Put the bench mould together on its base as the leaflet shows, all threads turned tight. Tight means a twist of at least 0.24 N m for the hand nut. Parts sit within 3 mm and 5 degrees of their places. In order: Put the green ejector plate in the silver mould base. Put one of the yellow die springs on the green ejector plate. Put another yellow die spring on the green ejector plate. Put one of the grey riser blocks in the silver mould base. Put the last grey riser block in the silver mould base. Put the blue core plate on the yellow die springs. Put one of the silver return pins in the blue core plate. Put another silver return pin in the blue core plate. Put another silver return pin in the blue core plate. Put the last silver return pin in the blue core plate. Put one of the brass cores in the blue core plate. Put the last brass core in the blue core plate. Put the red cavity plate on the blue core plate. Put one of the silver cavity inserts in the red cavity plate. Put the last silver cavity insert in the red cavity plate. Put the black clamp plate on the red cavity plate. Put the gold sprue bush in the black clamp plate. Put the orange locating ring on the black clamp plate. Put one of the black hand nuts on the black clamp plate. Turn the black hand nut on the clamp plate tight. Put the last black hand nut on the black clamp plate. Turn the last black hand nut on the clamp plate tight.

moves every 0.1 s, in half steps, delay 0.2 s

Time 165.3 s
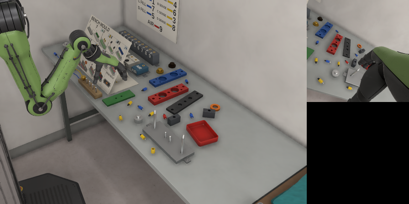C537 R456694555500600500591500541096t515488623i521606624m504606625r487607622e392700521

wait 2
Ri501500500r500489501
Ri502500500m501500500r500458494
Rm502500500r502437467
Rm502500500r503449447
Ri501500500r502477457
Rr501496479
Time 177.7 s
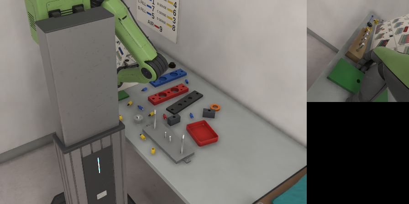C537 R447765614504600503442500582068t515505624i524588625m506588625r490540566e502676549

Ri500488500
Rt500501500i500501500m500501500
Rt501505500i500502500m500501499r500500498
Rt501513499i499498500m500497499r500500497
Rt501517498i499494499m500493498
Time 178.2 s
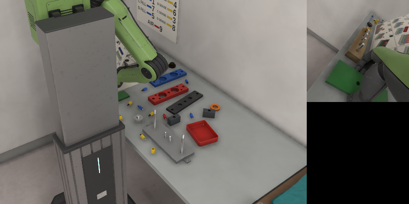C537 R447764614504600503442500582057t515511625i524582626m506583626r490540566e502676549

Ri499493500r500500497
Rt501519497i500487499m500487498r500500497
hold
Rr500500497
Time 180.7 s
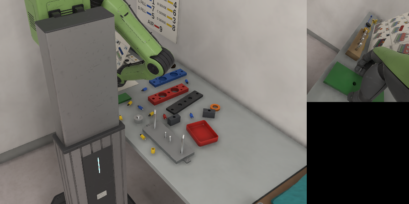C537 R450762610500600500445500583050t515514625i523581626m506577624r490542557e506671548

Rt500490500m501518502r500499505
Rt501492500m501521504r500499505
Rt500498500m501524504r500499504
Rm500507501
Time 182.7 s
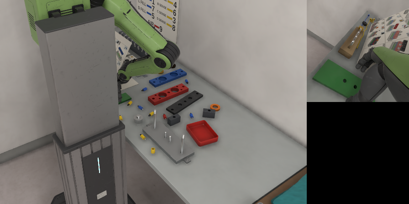C537 R455759613501600500444501583071t515504625i523589626m506590625r490540566e512667554

R496524498502500499500t501517499i500491500m500491500r500500498
R500514500t500493500i500503500m500503501r500499501
Rt500492500m500504500
R501502502500500500500t500490500m500505500r500500502
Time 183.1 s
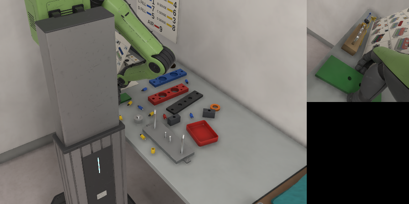C537 R454764613502600501444500583055t515514625i523583626m506584625r490541564e508671552

Rt500503500i500497500m500495500
Rt500510500i500490500m500489500
Ri500490500
Rt500508500i500496500m500500499
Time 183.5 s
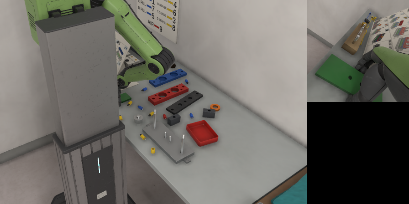C537 R454765613501600501443500582063t515507625i523586626m506585626r490540566e508671552

Rt500506499i500497499m500496499
Rt501524496i499488498m499487497r500500497
Rt503540489i498479496m499478494
Rt504545486i498477496m499477493r500500497
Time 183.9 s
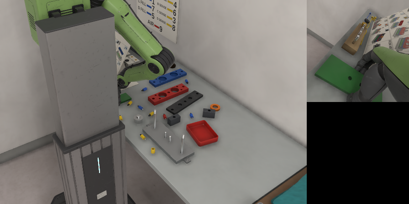C537 R454765613501600501444500583054t515512625i524580625m506580625r490540566e508671552

Rt504547484i498475495m499475492r500500497
Rt504546485
Rt503541487i499477495m500477493r500500497
Rt502535491i499481497m500480495r500501497
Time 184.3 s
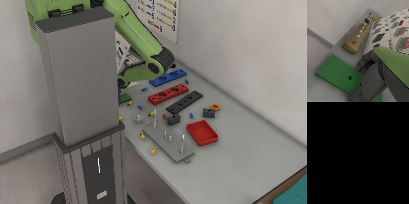C537 R454765613501600501444500583051t515513625i523580625m506580625r490540562e508671552

Rt501527495i499485498m500485497
R499498498t500518497i499490499m500489498r500501497
R496482498t500512499i499493500m500492499
R490462495498498501500t500510499i500494500m500493499r500501498
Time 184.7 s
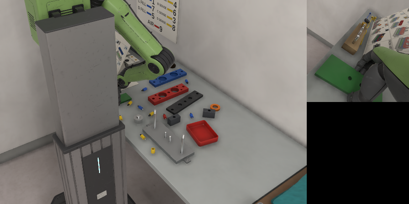C537 R454765613501600501444500583052t515512625i524579625m506580625r490541558e508671552

R477442486497498502500t500515498i500493499m500491498
R463430476496498501500t501525496i499489498m500487497
R453424471496498501500t503538491i498482497m499481495
R451422472498498501500t504543488i498479496m499478493
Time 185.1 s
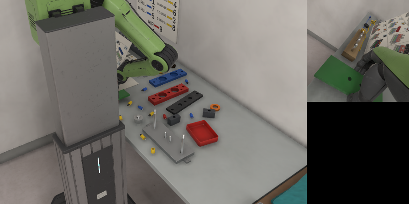C537 R450754610501600499442502582053t515511624i524579625m507579626r490542556e511666551

R461416485500496500500r500501500
R468410502502492499500t503540489i499480496m499479494
R466426525509490499500t503537491i499482497m499481495
R460450538514490500500t502531494i499485498m500484496r500500499
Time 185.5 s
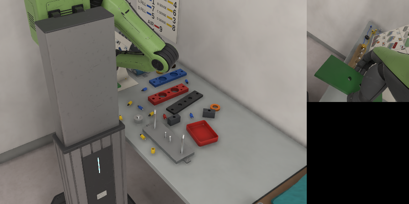C537 R440735607501600499440502580052t515512624i524578626m506579626r490543556e512664549

R466474532511496498500t502524496i499489498m500487497
R476490518504502495500t501518498i499491499m500490498
R485498507501502494500t501514498i499493499m499491498
Rt501513498i499494499m500492498
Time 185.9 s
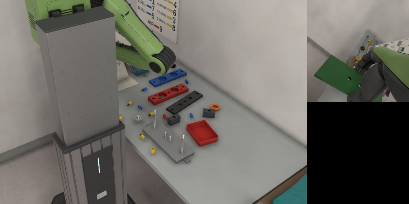C537 R433729614504600506437498578053t515511625i524579626m507579626r490543555e506671549

Rt501520498i499491499m500490498
Rt502530495i499487498m500485496r500500501
Rt503542489i498480496m499480494
B500500496
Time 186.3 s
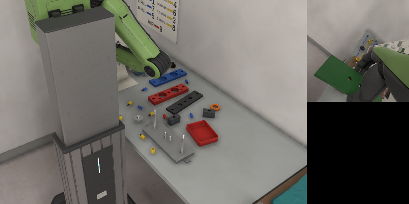C537 R433729614504600506437498578053t515511624i524579625m507579626r490543556e504673548

Rt503540489 B499500490
Rt503538490i499481496 B499500482
R502498499t502534492i499483497m499482495r500500499 B499500475
Rt501528495i499486498m500485496 B499500468
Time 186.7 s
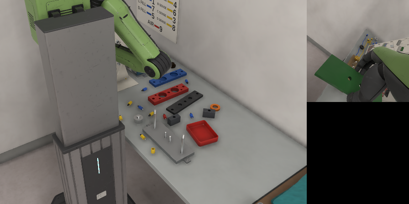C537 R435729614505600506439498579052t515512624i523579625m506579626r490543556e505673546

Rt501523496i499489498m500487496 B498500461
R500498500t501519498i499491499m500489498 B498500455
Rt500516498i500492499m499491498 B498500449
Rt500518498m499490498 B497500443
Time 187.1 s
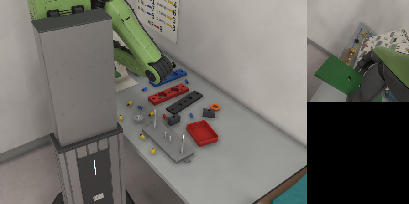C537 R446729611505600505450498587053t515511625i523579625m507579626r490543555e506672536

Rt501526496i499489499m499487497 B497500439
Rt502534492i498484497m500483495 B497500434
Rt502537492i498483497m500482495 B497500430
Rt502536492 B496500426
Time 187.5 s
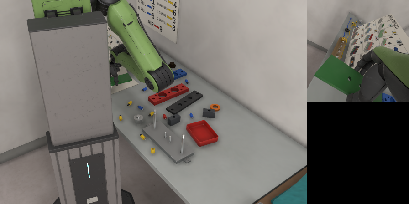C537 R461729604506600504468498595052t515512624i523579626m507579626r490543555e506672520

Rt502534492 B496500423
R501498498t502533493i499484497m499483495 B496500420
Rt502530494i499486498m499485496 B496500418
Rt502527495i499487498 B496500416
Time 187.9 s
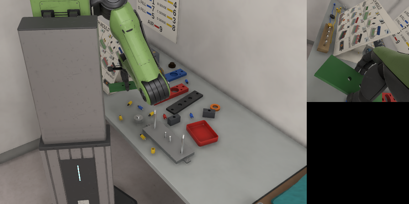C537 R474729593507600502488498599052t515512625i523578626m507579626r490543555e501672500

R498498499500502500500t502525495i499488498m500486496 B496500416
Rt501524496m500487496 B496500416
Ri499489498 B496500417
R500498502t501528495i499488498m499487496 B496500418
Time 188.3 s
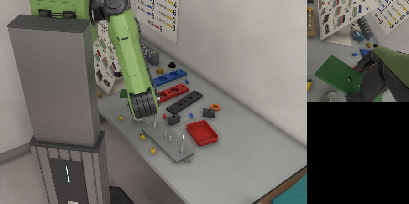C537 R488729577507600500514499599052t515511624i523578625m507578625r490543555e490672480

Rt502530494i499487498m499486496 B496500420
Rt502531494i499486498m499485496 B496500422
Rt502532494 B497500426
Rm500484496 B497500429
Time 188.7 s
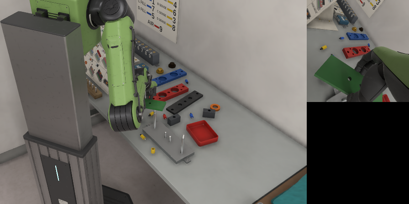C537 R497729556507600499540499592052t515511624i523578625m506579625r490543555e475672464

Rt502531494 B497500434
B496500439
Rt501530494m499485496 B497500444
R498498501 B497500450
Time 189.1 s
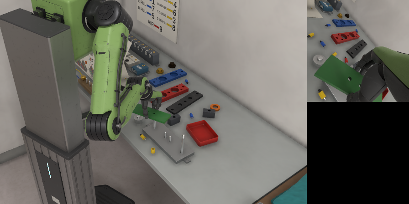C537 R500729540506600497557499582052t515511624i524578625m507579625r490543555e460672454

Rt501529495 B498500456
B498500463
B499500469
B499500476
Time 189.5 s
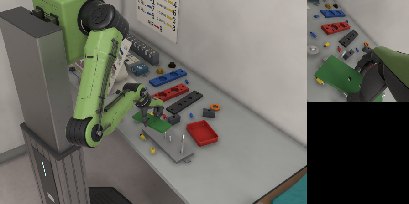C537 R501729531506600497567499575052t515511625i524578625m506579625r490543555e448672449

B499500483
R499498503 B499500491
hold
hold
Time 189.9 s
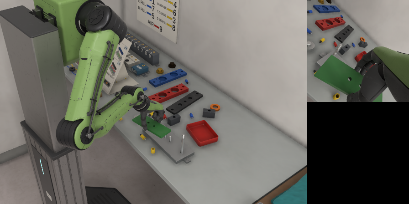C537 R500729526506600496571498571052t515511625i524578625m506579625r490543555e443672448

R510494506504500498500 B500500500
R521494516507504496500
R539502530502512499500
R554512545496518504500
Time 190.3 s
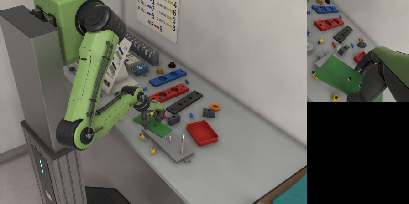C537 R503728528507600499571496570052t515511625i524578625m506579625r490543555e445673448

R558532554496518506500
R556550550500512504500
R547562535501508502500
R531564522501504502500
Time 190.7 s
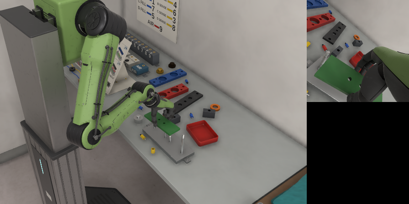C537 R514735538503600496579499561052t515511625i524578625m506579625r490543555e448688466

R516554510
R506540504
R500522500t502530494
hold
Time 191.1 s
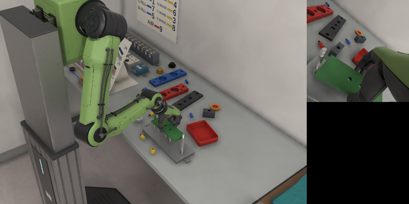C537 R519748541502600497580500560052t515511625i524578625m506579625r490543555e450692473

R500498500500500500500
hold
R500498500
R500504496500502500500
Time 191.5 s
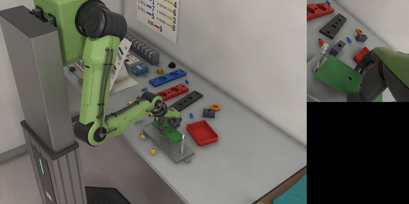C537 R519749541502600497580500560052t515511624i524578625m506579625r490543555e450692473

R500508491501504502500
R498510492
R500510496
R500512500
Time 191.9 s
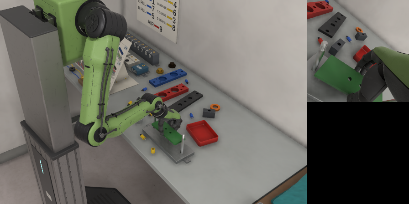C537 R519750540501600497581501558052t515511624i524578625m506579625r490543555e451692472

R500516500
R500524500t502529495
R500530500503500501500
R500528500
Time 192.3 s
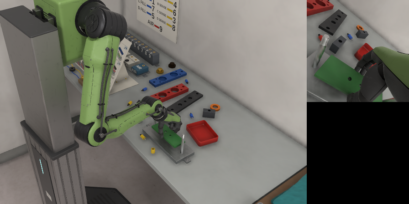C537 R519755540501600497581501558052t515511625i524578625m506579625r490543555e450692473

R500520500
R498510501500500500500
hold
hold
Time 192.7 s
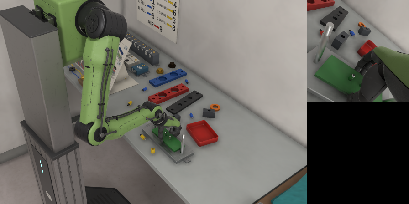C537 R519760540501600498581500558052t515511625i524578625m506579625r490543555e450693474

hold
R500500500t501515498i499493499m500492498
Rt499500500i500499500m500499500
Rt500499500i500502500m500501500
Rt500498500i500503500m500503500
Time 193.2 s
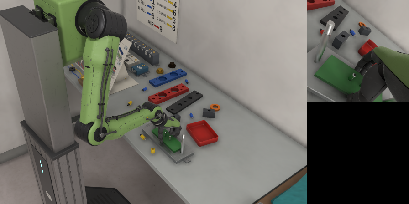C537 R519760540501600498582500558055t515509625i523579626m506579626r490543555e450693475

Rt500497500i500504500m500504500
Rt500494500i500507500m500508500r500499503
Rt500496500m500506500r500498506
Rt500499500r500497507
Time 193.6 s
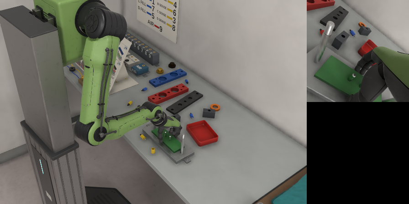C537 R519759540501600498581500558065t515505625i523585626m506586626r490542557e450693475

R500488500t500510500i500490500m500489500r500498508
R499466498t500512500i500489500
R499444498t500511500i500489500m500488500
R497426499501500497500t500510500
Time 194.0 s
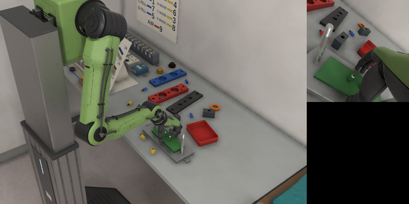C537 R519755540501600498582500558049t515513625i523577626m506577626r490540566e450692473

R492412502503500496500t500509500i500494500m500494500
R487404502506500495500t500503500i500495500
R481406503512498492500t500504500
R472410503519496488500t501508498i500495499m500495498r500500499
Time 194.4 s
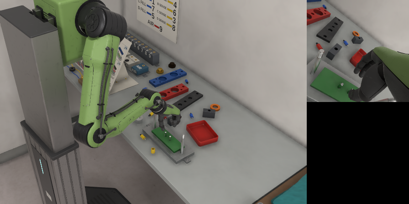C537 R517735540505600502581495558034t515522625i523571626m506571626r490540566e450689467

R468424503522492487500t500502500i500499500m500499500r500501500
R468446503524488486500
R470466502525486487500r500500501
R472476503523484488500t500499500m500501500
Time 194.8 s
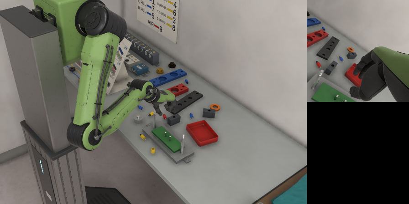C537 R512721541513598517577480561029t515525624i523569625m506569625r490541566e447681456

R472484503520488490500
R470492504514492493500
R477498503509498496500
hold
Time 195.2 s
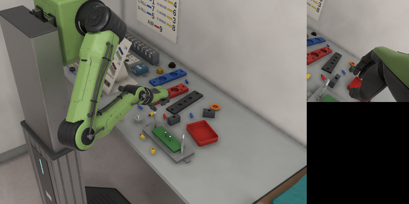C537 R506717542518593532569465563030t515524624i523569626m506570625r490540567e442674449

R498500501502500499500
hold
hold
B500500502
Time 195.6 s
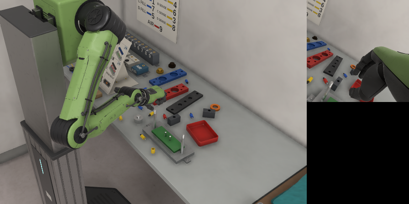C537 R505717543518592534569463562030t515524624i523569626m506570625r490540567e440673450

B500500506
B501500514
B501500522
R503500501 B501500529
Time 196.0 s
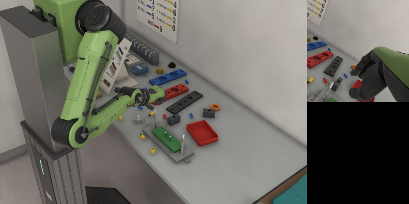C537 R504717544518592534568463564030t515524624i523569626m506570625r490540567e441673450

B502500535
B502500541
B502500548
B502500554
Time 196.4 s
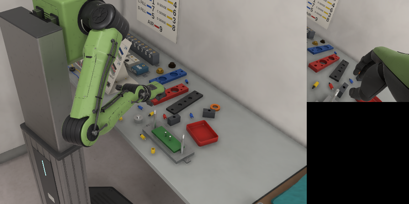C537 R503717553514592536561463570030t515524624i523569626m506570625r490540567e450673453

B503500559
B503500563
B504500568
B504500572
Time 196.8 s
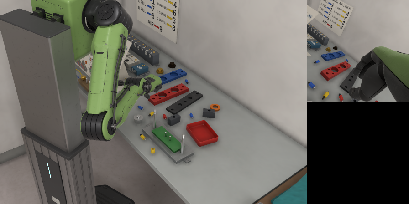C537 R498717568508592538547463580030t515524624i523569626m506570625r490540567e463673460

B504500576
B503500579
B503500581
B504500583
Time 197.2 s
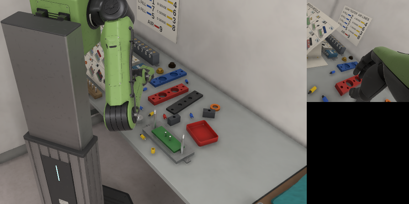C537 R486717587498592538525463590030t515524624i523569626m506570625r490540567e479673472

B505500583
B504500585
B504500584
B504500583
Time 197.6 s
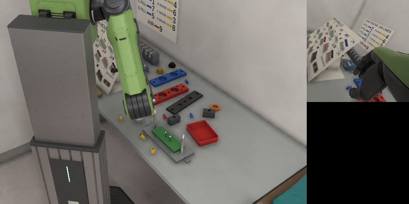C537 R470717603488592537502463593030t515524624i523569626m506570625r490540567e492673489

B504500582
B504500580
B504500577
B504500573
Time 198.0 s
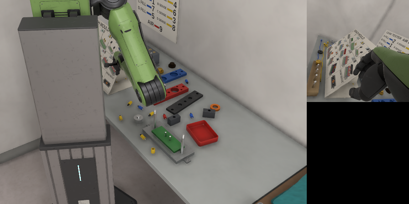C537 R451717613479592533479463591030t515524624i523569626m506570625r490540567e500673509

B503500570
B503500565
B503500561
B503500554
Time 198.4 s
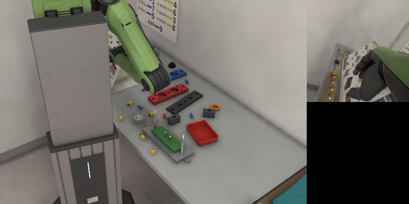C537 R434717619473592528461463584030t515524624i523569626m506570625r490540567e503673527

B503500549
B502500542
B502500536
B502500529
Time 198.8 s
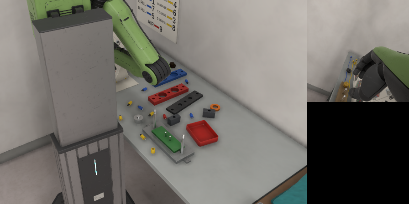C537 R423717620470592524450463579030t515524624i523569626m506570625r490540567e503673540

B501500523
B500500515
B500500508
hold
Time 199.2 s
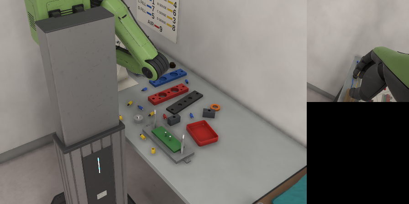C537 R416717620468592522445463575030t515524624i523569626m506570625r490540567e502673546

hold
hold
R490494522498506501500 B500500500
R479490546496512500500
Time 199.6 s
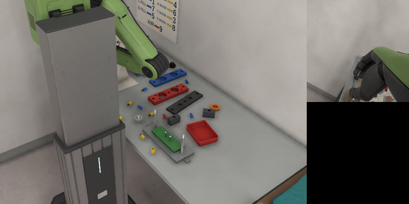C537 R416717621468592521445464575030t515524624i523569626m506570625r490540567e502673547

R466490571494518499500
R458492588492522498500
R453496598489524497500
R452500601489522497500
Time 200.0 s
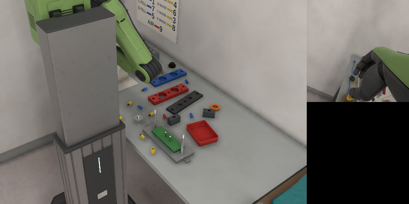C537 R410715634471593521454467583030t515524624i523569626m506570625r490540567e491685557

R450502602489520497500
R453502602489518497500
R456502603490516499500
R456504603490516499500
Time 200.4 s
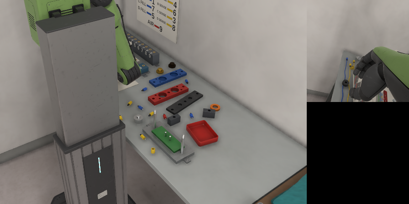C537 R398716658476596516468476592030t515524624i523569626m506570625r490540567e470697576

R458506602490514499500
R458508602489514497500
R459510601489512497500
R459512601490512499500
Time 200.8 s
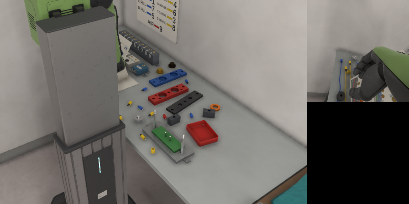C537 R388718680478597510478485596030t515524624i523569626m506570625r490540567e452698596

R459514601490512499500
R458516599490510499500
R461520593491508501500
R468524584491508501500
